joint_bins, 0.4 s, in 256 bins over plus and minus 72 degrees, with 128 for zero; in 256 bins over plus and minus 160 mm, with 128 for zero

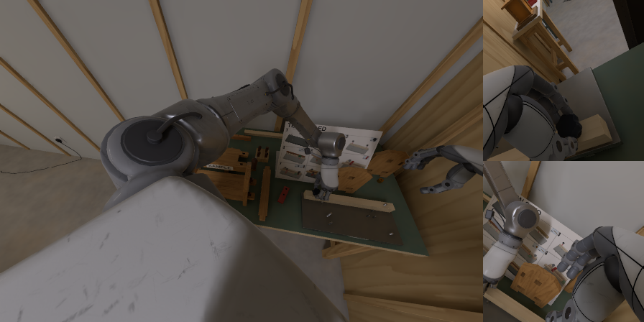R joints 53 47 -40 122 63 -75 31, 614 -85 1200, -3 11 -99, 71 70 5, 55, tips 13 15 134, 25 87 135, 6 87 136, -12 87 131. L joints 75 34 -116 64 -27 54 59, 573 79 911, 0 -1 -100, 63 78 -1, 26, tips 15 -31 133, 26 -74 135, 6 -72 134, -12 -47 60. Torso joints 890. Base. Head 50 54. Camera 106 54 1580, 38 45 -81, 76 -65 -1

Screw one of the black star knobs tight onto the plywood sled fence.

128 128 128 128 128 128 128 137 128 128 128 128 128 128 128 128 128 128 128 128 134 105 120 100 109 170 74 26 128 128 128 128 128 128 128 128 128 128 128 128 128 128 128 128 128 128
